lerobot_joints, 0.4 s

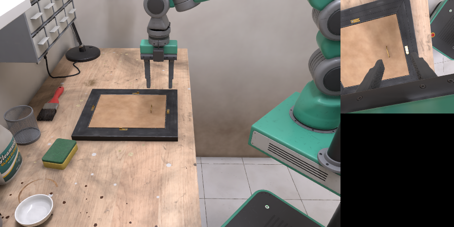R joints -35 14 17 81 -1 67 81, 475 294 129, 0 1 -100, -71 -71 -1, 60. Torso joints 521. Camera -149 849 612, 58 -56 -59, -70 -72 0
{"j1.pos": -35.0, "j2.pos": 14.1, "j3.pos": 16.8, "j4.pos": 81.4, "j5.pos": -1.0, "j6.pos": 67.1, "j7.pos": 81.0, "grip.pos": 55, "t1.pos": 520.9}

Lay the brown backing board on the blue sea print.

{"j1.pos": -35.0, "j2.pos": 13.4, "j3.pos": 16.5, "j4.pos": 81.7, "j5.pos": -1.1, "j6.pos": 68.2, "j7.pos": 81.0, "grip.pos": 55, "t1.pos": 520.9}
